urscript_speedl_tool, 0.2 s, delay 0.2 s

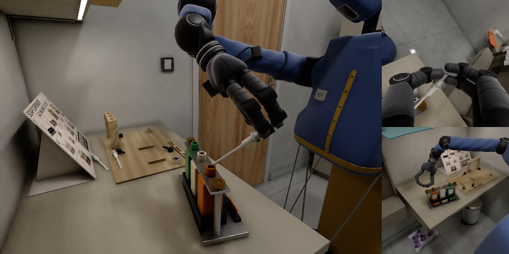R 146 123 346, 54 67 -51, -22 -47 -85, 0, tips 0 -14 158, 15 7 159, -15 8 161. Base. Camera 401, 0 31 95, 100 0 0

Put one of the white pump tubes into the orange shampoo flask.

speedl(in_tool([-0.031, -0.021, -0.003, 0.00, 0.00, 0.00]), a=5)
rq_move(254)
set_thumb([0.000, 0.000, 0.000])
set_index([0.000, 0.000, 0.000])
set_middle([0.000, 0.000, 0.000])
set_base([0.000, 0.000, 0.00])
